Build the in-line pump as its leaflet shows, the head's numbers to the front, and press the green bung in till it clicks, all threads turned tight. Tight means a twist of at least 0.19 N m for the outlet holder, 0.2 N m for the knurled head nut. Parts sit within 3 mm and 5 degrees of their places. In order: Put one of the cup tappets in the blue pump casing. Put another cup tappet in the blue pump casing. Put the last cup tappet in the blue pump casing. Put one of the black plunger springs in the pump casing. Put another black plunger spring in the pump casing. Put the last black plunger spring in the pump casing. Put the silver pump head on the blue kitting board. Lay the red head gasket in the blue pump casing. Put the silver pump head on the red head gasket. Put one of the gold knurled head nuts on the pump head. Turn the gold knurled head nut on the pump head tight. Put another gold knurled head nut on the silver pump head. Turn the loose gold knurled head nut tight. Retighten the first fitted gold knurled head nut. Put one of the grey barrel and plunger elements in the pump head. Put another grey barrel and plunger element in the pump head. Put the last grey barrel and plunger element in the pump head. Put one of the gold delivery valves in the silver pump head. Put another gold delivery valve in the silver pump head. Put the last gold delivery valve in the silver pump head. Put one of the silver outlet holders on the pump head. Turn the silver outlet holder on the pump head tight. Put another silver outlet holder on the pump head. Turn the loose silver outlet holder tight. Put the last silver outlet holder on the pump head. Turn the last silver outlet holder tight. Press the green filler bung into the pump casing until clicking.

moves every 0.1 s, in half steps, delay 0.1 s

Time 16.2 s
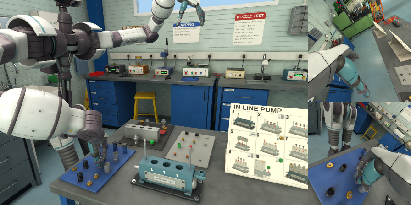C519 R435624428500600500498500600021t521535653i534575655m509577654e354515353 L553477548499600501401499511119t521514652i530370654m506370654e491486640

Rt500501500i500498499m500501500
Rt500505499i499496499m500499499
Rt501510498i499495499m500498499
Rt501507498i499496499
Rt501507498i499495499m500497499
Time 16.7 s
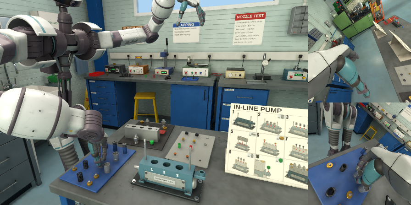C519 R435624427500600500498500600019t521536653i534575655m509577654e354515353 L553477548499600501401499511119t521514652i530370654m506370654e491486640

R502496501t501508499
R504478502
R511458505500502500500t501509498e496482498
R533440514500506500500m500496499e513478497
R558432523500510500500i499494498e537482498
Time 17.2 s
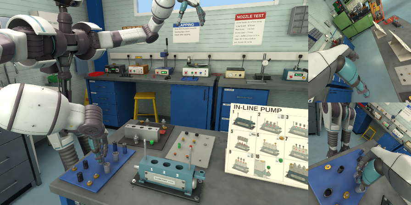C519 R437618428500600500499500600019t521537653i534575655m509577654e354513353 L553476548499600501401499511119t521514652i530370654m506370654e491486640

R580440524500512500500t501510497i499493498m500495498
R594450523500512500500t501511497
R602458515500512500500m499495498
R603464509501512498500e577494507
R604468499501512498500e573492510
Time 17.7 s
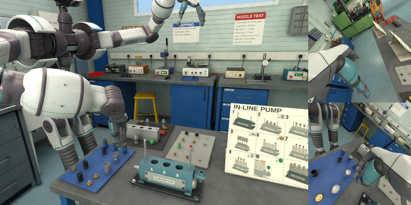C519 R463603434500600500511500599018t521537653i534574655m509576654e373510354 L553477548499600501401499511119t521514652i530370654m506370654e491486640

R604472490501512498500e570496513
R603476478501512498500e564498514
R601484468500512500500e560500514
R599486456498512499500e555500514
R592488446499512497500e549502514
